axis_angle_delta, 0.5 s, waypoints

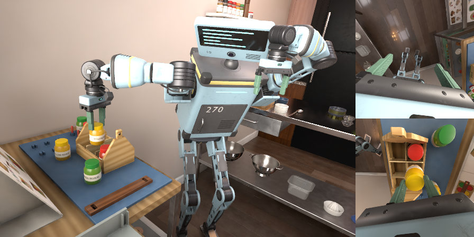R 296 -624 165, 0 0 -100, 74 -67 1, 45. L 405 29 332, 0 0 -100, 0 -100 0, 110. Base. Camera 1183 -574 529, -90 27 -35, 26 96 8

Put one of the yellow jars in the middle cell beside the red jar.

right position: -0.1 0.0 -3.3; rotation: -0.18 0.98 -0.03 0.1; gripper: 3.5
left position: 0.0 0.0 0.0
base: 0.0 0.0 0.0
